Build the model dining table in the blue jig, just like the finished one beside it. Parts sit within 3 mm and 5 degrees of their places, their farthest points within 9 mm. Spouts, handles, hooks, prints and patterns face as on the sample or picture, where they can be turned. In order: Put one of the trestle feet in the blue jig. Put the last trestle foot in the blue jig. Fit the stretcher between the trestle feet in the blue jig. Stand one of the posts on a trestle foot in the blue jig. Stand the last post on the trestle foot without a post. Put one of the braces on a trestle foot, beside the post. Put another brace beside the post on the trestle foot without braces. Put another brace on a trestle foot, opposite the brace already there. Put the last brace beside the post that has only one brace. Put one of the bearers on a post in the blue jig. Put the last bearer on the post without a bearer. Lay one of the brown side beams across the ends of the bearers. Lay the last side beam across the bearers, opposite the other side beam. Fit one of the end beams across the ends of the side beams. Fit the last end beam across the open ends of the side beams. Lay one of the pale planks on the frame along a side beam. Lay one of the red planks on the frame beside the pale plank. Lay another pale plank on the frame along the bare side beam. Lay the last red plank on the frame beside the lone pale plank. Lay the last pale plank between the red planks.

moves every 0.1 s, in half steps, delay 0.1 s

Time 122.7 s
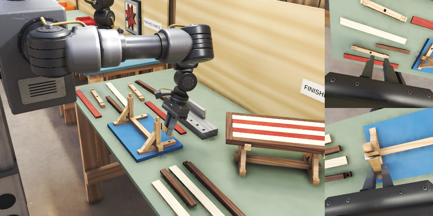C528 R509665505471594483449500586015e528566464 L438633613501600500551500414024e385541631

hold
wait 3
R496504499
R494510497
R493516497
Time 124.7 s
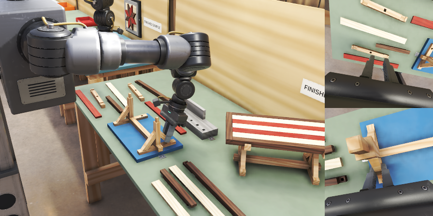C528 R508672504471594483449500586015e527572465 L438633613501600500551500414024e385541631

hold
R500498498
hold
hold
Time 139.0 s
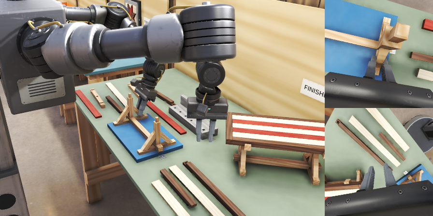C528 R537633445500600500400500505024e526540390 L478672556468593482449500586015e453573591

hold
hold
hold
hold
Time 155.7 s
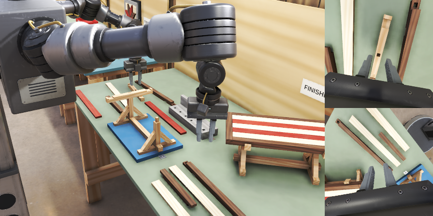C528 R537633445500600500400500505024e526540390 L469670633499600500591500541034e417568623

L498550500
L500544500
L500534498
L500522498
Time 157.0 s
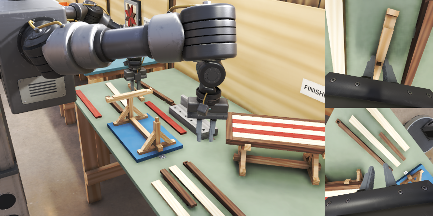C528 R537633445500600500400500505024e526540390 L469681633500600501591500542019e419576621

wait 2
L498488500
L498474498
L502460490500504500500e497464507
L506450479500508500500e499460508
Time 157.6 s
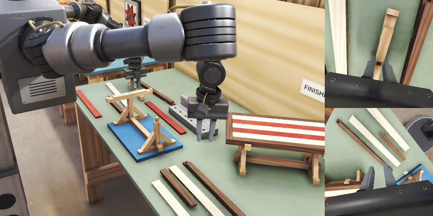C528 R537633445500600500400500505024e526540390 L468678633500600500591500542019e418575622

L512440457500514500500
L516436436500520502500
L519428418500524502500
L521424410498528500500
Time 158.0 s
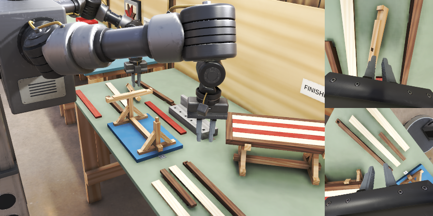C528 R537633445500600500400500505024e526540390 L471666624500600501595500532009e418567623

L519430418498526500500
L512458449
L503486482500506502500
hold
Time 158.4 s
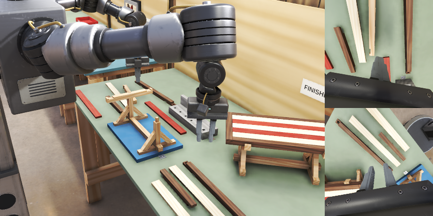C528 R537633445500600500400500505024e526540390 L474655611500600500598500519000e420559622

hold
L495504507500498500534
L487510514500496500500
L476520528500492500500
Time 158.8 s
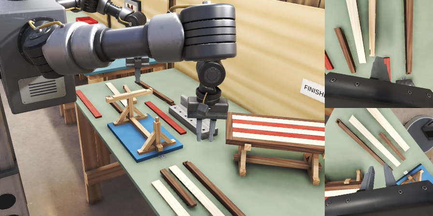C528 R537633445500600500400500505024e526540390 L473656612500600500598500519003e420559622

L468530543500488500500
L459540557500484500500
L451546564500482500500
L454542561500484500500
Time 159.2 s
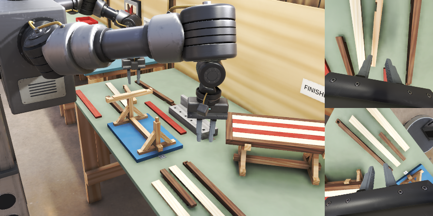C528 R537633445500600500400500505024e526540390 L467662620500600500596500527034e415562624

L463534548498488500500
L476528532500490500500
L484528519
L494530509
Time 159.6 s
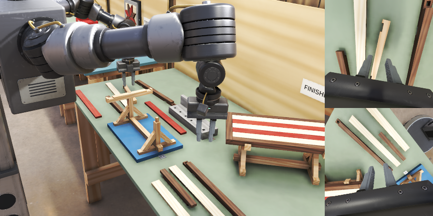C528 R537633445500600500400500505024e526540390 L460670629500600500594500535034e408568627

L497532506
L500532500500500498500
L500532500
L500528498
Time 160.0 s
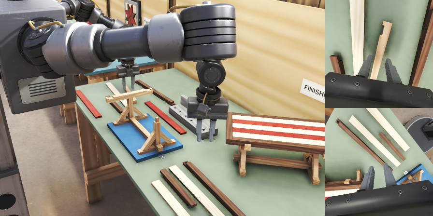C528 R537633445500600500400500505024e526540390 L459675630500600500594500535034e409571626

L500520498
hold
L500502500
hold
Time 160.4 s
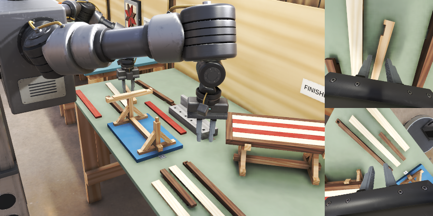C528 R537633445500600500400500505024e526540390 L460679630500600500594500535034e409574626

hold
L500500500500500500466
hold
hold
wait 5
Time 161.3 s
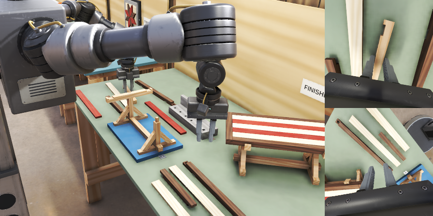C528 R537633445500600500400500505024e526540390 L460679630500600500594500535019e410574626

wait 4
L500488500e500486502
L500476500e497478504
L502464502502504500500
L500462500502512498500
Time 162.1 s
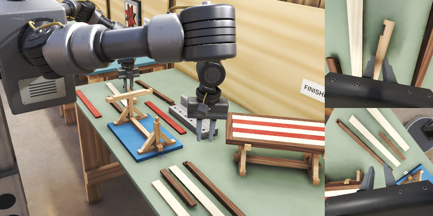C528 R537633445500600500400500505024e526540390 L460676630500600500594500535019e409570626

L502466502507522497500
L504474503509530496500
L506480503511536494500
L506484503513536494500
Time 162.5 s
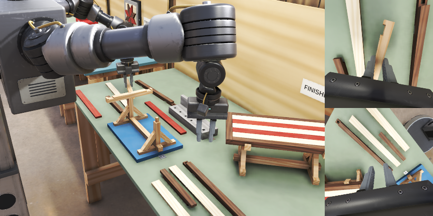C528 R537633445500600500400500505024e526540390 L460670630503600505598496520019e407566628

L505484505513538496500
L505486505515538497500
L506484503515538497500
L506486503515538497500
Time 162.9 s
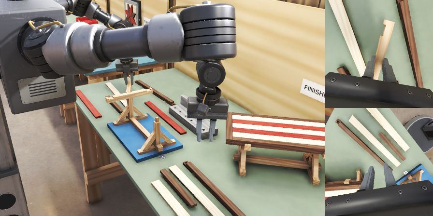C528 R537633445500600500400500505024e526540390 L461667631507599511600493497019e406564628

L504486503516538499500e497478504
L503486505516536499500
L506484503516536501500
Re500502500 L506486503516536501500e493498503
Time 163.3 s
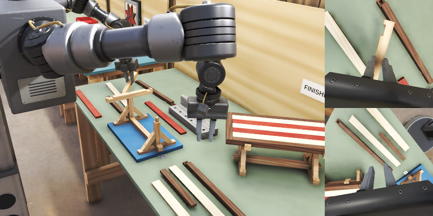C528 R537633445500600500400500505024e526540390 L462664632513597521595494468019e405560629

L506486503518536501500e489504504
L504486503518536503500e491502502
L505486505520536504500
L506486503520536504500
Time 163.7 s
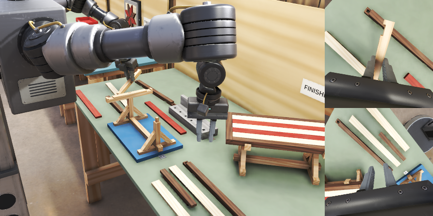C528 R537633445500600500400500505024e526540390 L463662632517595527585499448019e403560629

L506488503520536504500
L504488503519534506500e495502503
L505490505519534506500e491510504
L506494503519534508500
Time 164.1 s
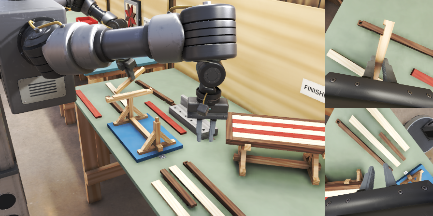C528 R537633445500600500400500505024e526540390 L464659633522591535570510429019e403559629

L506496503521534508500
L506496503523534508500
L506496503523534508500e498510502
L504500503523532508500
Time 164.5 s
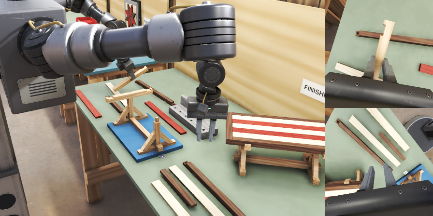C528 R537633445500600500400500505024e526540390 L465658634526587542551524418019e403560629

L504502503522532510500e498518502
L504504503522532510500
L506506503524532513500
L506508503524530511500
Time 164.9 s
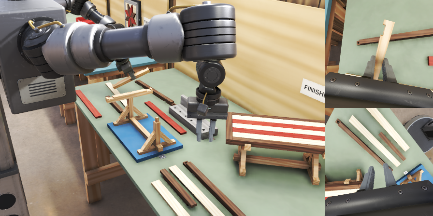C528 R537633445500600500400500505024e526540390 L466659635532581549527542414019e403564629

L506510503524528513500e504522499
L504512503524528513500e498526502
L503514505526528513500e498530498
L504516503526528513500e501528496
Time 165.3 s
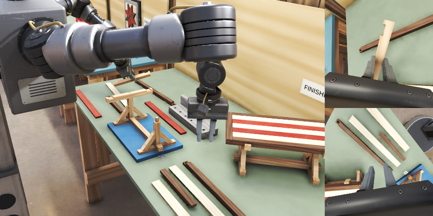C528 R537633445500600500400500505024e526540390 L467660635535576555509556418019e404567629

L504520503526528515500e503526496
L506524501526528515500e503526496
L506530503525526517500e505530495
L504536501525526517500e503534494
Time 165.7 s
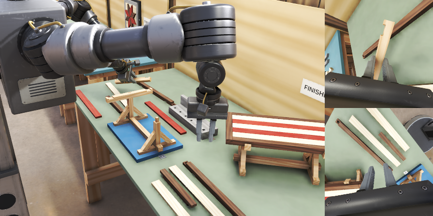C528 R537633445500600500400500505024e526540390 L468665636539568562485571431019e405574628

L504540503524524515500e508532489
L502542500522520512500e510532490
L502540500515512507500e508532491
L500538498e499532494
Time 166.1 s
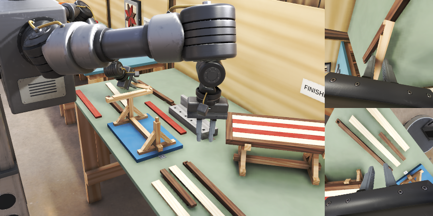C528 R537633445500600500400500505024e526540390 L469672636542563566470578445019e406578626

L500528500e495526495
L500518502500500500500e494516497
hold
hold
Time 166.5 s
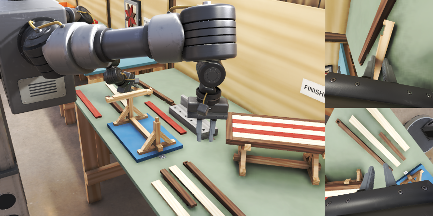C528 R537633445500600500400500505024e526540390 L469678636542561567468579448019e406584625

hold
hold
hold
L498502500498500502510
L498504500500500502505
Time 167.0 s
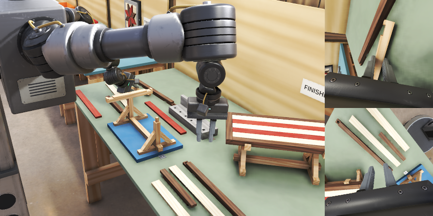C528 R537633445500600500400500505024e527540390 L469678636542561567468579448019e405584625

hold
L498508498
hold
hold
L497504495
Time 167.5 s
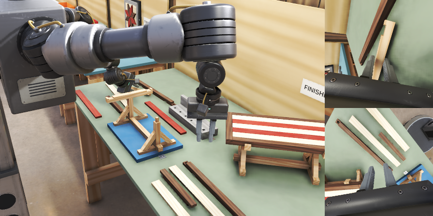C528 R537633445500600500400500505024e527540390 L469678637542561567467579448023e405584625

L494502491
L490498486
L489492484
L489486482498500500500
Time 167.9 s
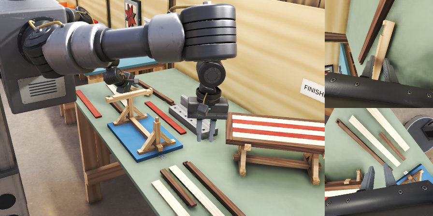C528 R537633445500600500400500505024e526540390 L468677635542561567467579448024e405584625

L491482484
L490484486
L492484490
hold
